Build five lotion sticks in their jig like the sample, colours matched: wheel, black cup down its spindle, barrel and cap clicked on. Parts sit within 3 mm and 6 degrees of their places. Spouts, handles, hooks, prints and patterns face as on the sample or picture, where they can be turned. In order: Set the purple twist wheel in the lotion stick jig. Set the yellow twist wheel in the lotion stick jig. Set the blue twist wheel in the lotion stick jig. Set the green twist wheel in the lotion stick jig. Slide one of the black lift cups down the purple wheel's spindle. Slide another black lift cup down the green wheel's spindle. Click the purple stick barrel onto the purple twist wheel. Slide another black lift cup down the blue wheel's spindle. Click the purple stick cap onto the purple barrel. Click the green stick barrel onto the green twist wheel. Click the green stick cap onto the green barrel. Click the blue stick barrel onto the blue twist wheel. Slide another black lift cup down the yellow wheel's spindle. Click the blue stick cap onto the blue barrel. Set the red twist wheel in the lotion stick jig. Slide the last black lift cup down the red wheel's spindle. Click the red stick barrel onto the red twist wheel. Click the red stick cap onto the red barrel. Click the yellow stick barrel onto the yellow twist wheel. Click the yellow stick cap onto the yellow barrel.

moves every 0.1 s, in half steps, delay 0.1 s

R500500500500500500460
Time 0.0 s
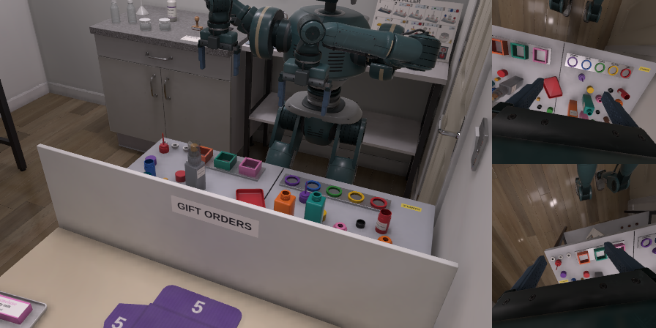C533 R482637588500600500592500460110e456577659 L544635519500600500592499461110e616595527

R494496503499508499460
R483490508499522496460
R473486516497540492460
R466482523499554487460
R465480527499566479462
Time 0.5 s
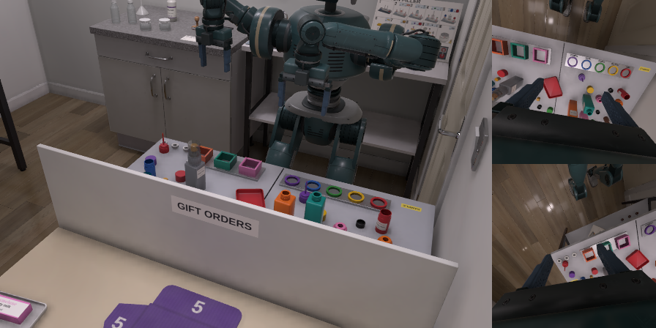C533 R477634591506600497578494437074e454582665 L544635519500600500592500461110e616595527

R467480530497576469500
R476484524499576462500
R487486516502570453500
R500488506504558451500
R511486494504544451500
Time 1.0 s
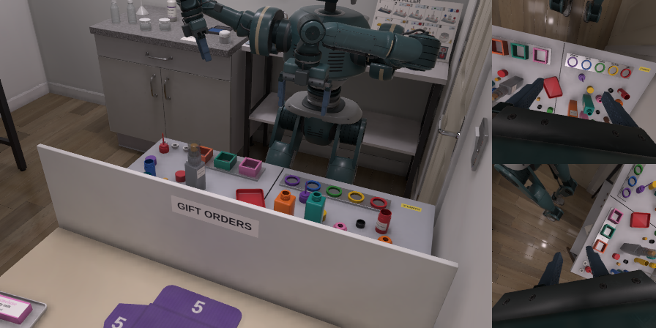C533 R472630596537592484518476404045e448606675 L544635519500600500592500461110e616595527

R517484486506534452500e490548496
R523482480506528452500e489542489
R527476473506520455500e479588450
R533470465507514456500e476600428
R537466452511510458500e482584405
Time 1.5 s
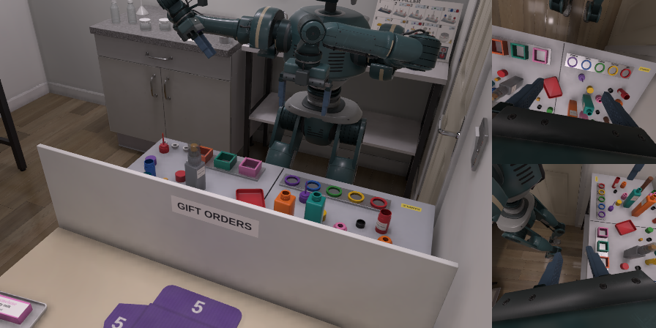C533 R478624590568569476484482403045e443626666 L544635519500600500592500461110e616595527

R545458441516506462500e487558391
R543464424517506480500e493536371
R527484405518508510500e500504359
R512500401520508534500e507468363
R495504412518506552500e512430387
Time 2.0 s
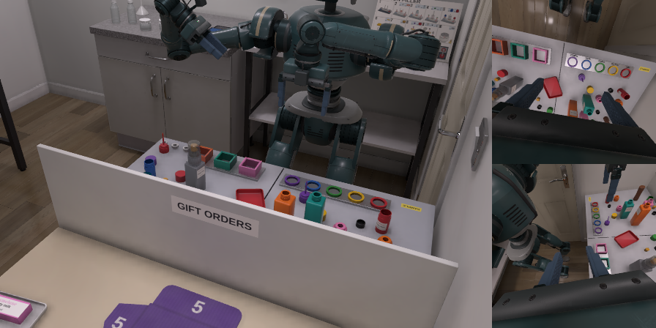C533 R486618571574565481477498403045e442635639 L544636519501600500592499461110e616595527

R486500435513502558500e513414417
R487488459510496550500e517424441 Le500500500
R497476472508492540500e520422455
R507464479507492535500e521410470
R516452484507492535500e528390483
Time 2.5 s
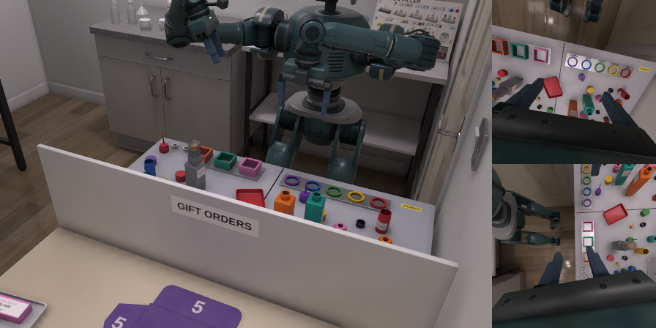C533 R485614557536593494481501402045e447610615 L544636519501600500592499461110e616595527

R523440492506492537500e538374493
R525434497506494537500e551370500
R527430501504498533500e559378509
R524436504503500528500e561396513
R521446507501502521500e552420516
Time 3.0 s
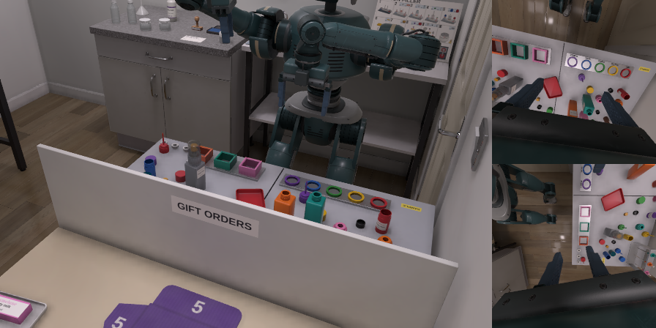C533 R491597556506600500486501401045e461578616 L544636519501600500592499461110e616595527

R516462507500502514500e538448513
Re518476507
hold
hold
R500500500
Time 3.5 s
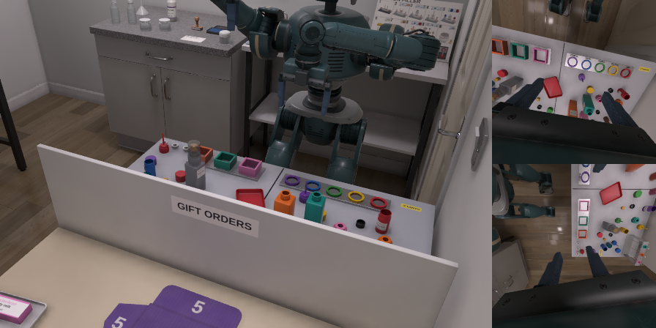C533 R493592557500600500485500401045e466571617 L544635519500600500592499461110e616595527

B500499501
B501496506
B502491512
B504486519
B505481525
B507476532
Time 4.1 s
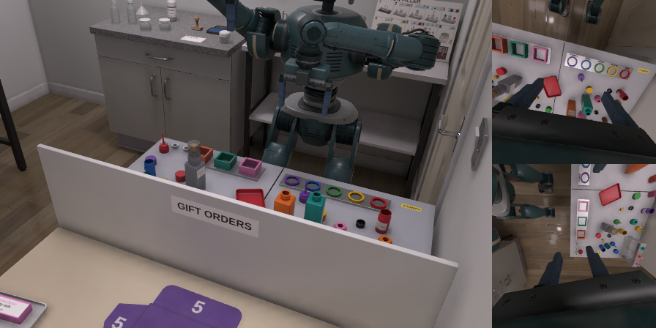C533 R492592554500600500489500401045e461571612 L544635518500600500594500465110e616595530

B508472537
B508469541
B509467544
B510466547
B511464549
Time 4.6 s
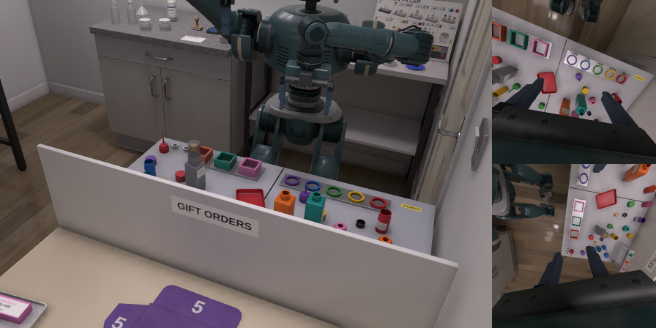C533 R489592545500600500502500400045e451571600 L545635517500600500597500477110e615595537

B511463551
B511463550
B510465548
B510466546
B509468544
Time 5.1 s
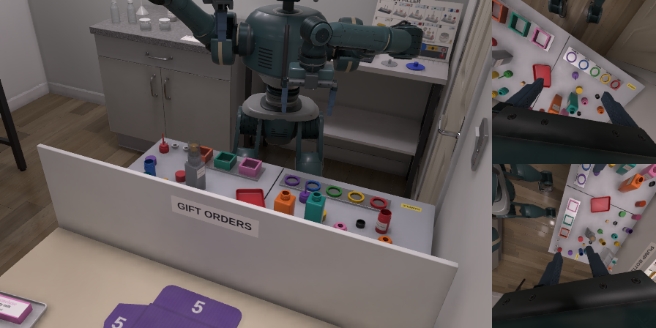C533 R486592531500600500522500402045e437571575 L547635515500600500600500498110e611595550

B508471540
B507475534
B506479529
B504483523
B503488517
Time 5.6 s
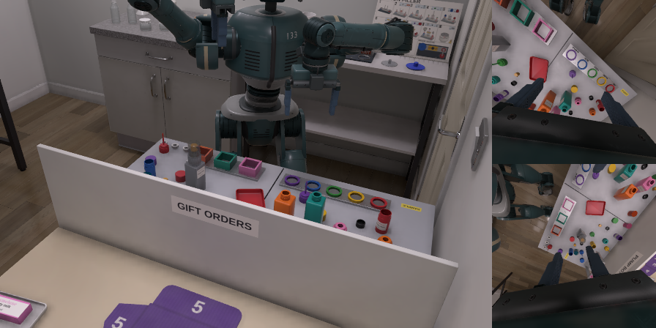C533 R486592522500600500535500406045e432571560 L549636513500600500599500511110e608595556

B502493510
hold
hold
hold
hold
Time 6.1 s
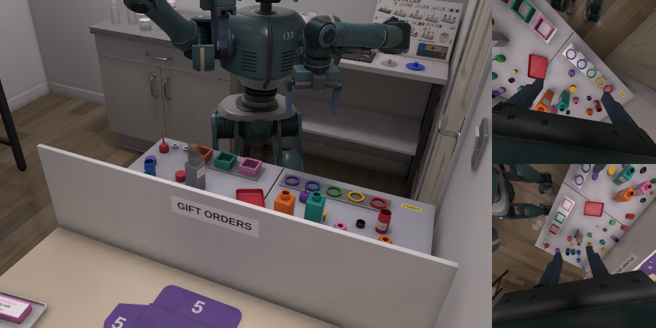C533 R487592520500600500537500407045e432571558 L549635513500600500599500513110e607595557

hold
R496508493501506499500e497496506 L501508493500502500460
R490518484500514497500e491494511 L501518484500506500460
R482532470500530494500e484494516 L500536469501512499460
R475544458503546492500e479504510 L500554458501518499460
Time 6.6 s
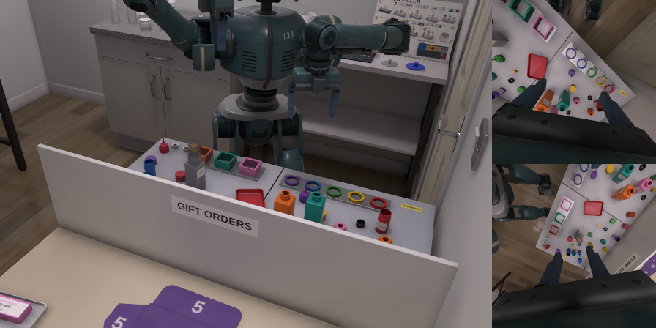C533 R485594518501600500530500405045e430570560 L549638511501600500599499510091e606597556

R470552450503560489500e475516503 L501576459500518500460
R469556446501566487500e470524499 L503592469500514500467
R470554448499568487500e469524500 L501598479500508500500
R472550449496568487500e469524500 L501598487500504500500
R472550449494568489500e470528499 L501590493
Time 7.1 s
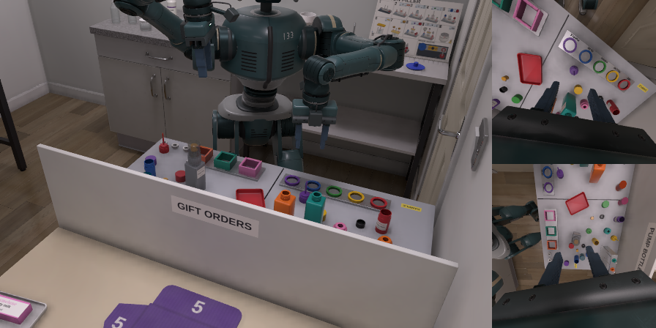C533 R477609504512599497473501404045e423575560 L550661503501600501600499498046e604609552

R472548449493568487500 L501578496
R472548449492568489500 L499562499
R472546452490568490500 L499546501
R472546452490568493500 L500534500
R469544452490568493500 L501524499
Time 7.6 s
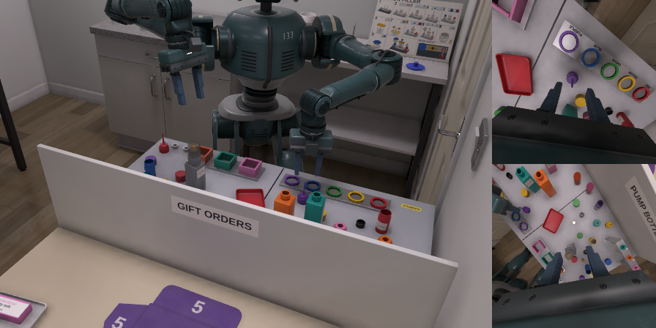C533 R469622491515597481421501438045e417581561 L550678502501600501600499497045e604617551

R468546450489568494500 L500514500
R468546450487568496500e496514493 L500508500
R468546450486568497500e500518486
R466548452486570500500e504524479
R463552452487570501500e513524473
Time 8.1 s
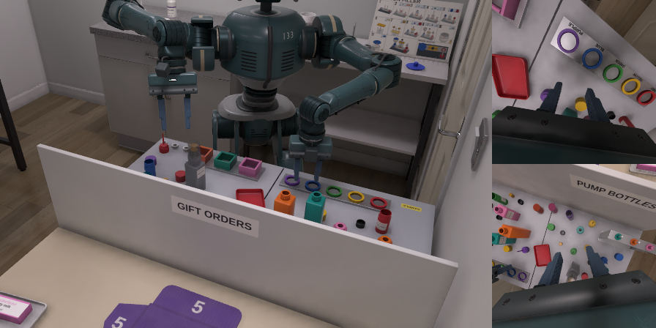C533 R460634478502594465400501497045e416586558 L550681502501600501600499497045e604618551

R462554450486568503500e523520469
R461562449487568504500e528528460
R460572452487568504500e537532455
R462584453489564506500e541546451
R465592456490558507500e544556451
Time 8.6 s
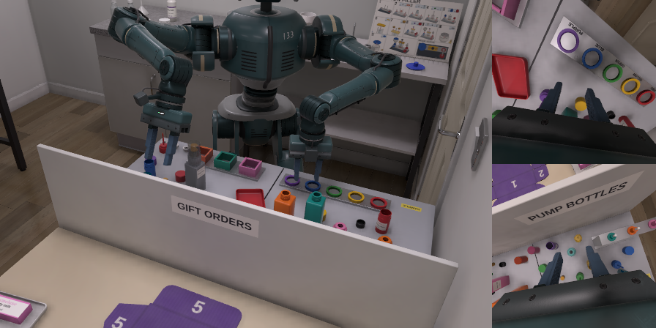C533 R450651465475589462418500557045e425594547 L550681502501600501600499497045e604618551

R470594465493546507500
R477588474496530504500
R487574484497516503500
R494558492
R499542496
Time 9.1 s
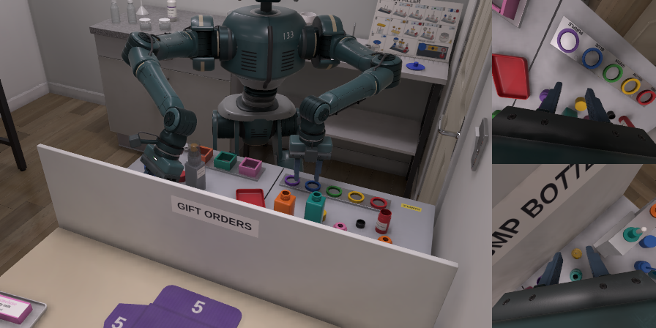C533 R444674458459586469439500579045e433606539 L550681502501600501600499497045e604618551

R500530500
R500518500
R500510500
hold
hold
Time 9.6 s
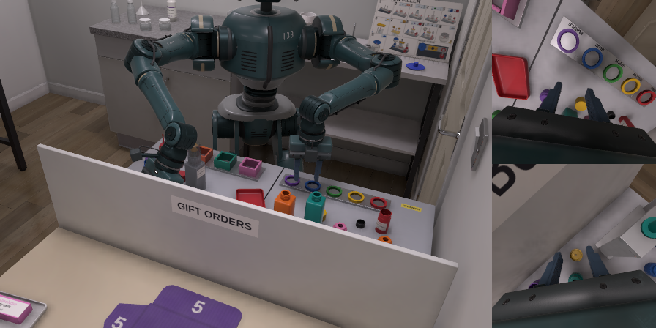C533 R443680457460586469439500579045e433609538 L550681502501600501600499497045e604618551

hold
L500490500
L497478497499502501500
L487462487499504501500
L475454474500508500500
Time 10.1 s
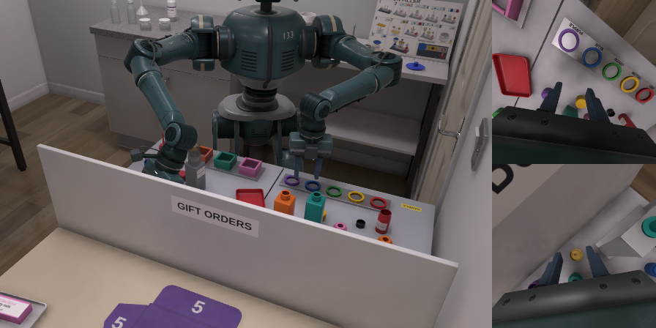C533 R444680458460586469439500579045e433609538 L549677501501600500600499496045e603616551

L455464455500514500500
L441484440500518500500
L442508442500518500500
L452524452499516499500
L468534467499510499500
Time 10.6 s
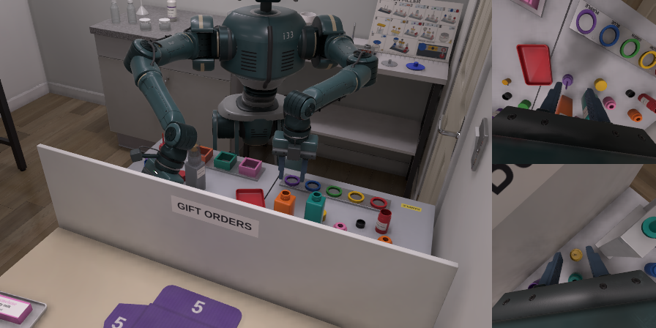C533 R443680458460586469439500579045e433609538 L536674487501600501598499482045e581617546

L482538482
L493534490499502501500
L499526496
L500514500
L500508500
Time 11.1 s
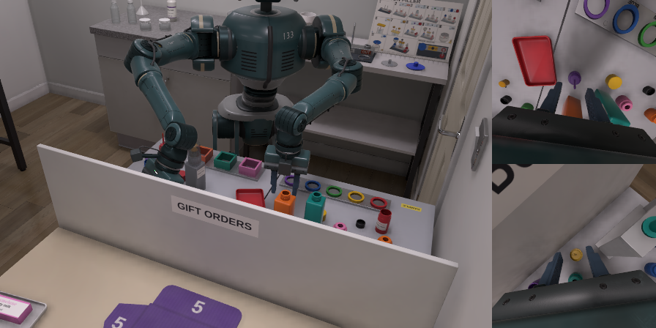C533 R444680458460586469439500579045e433609538 L533681485501600500598499479045e576621545

hold
hold
hold
L500512500
L501526499
L501542499
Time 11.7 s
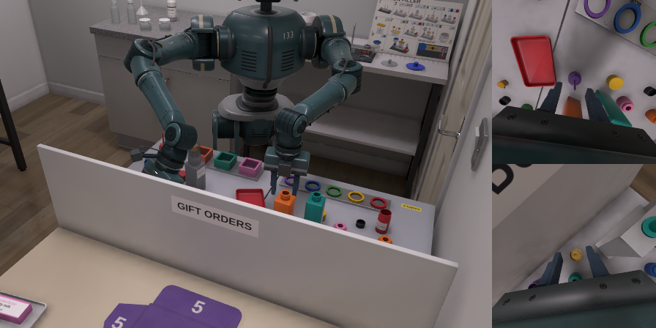C533 R443680458460586469439500579045e433609538 L533682485501600500598499479045e576622545

L501548499
L501550499
L501544499
L500534500
L500520500
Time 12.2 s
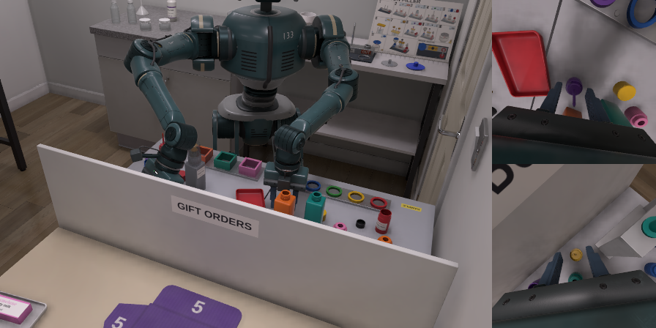C533 R443680458460586469439500579045e433609538 L534695484501600500598499479045e574629546

L499510501
L500502500
hold
L500498500500500500478
L500500500
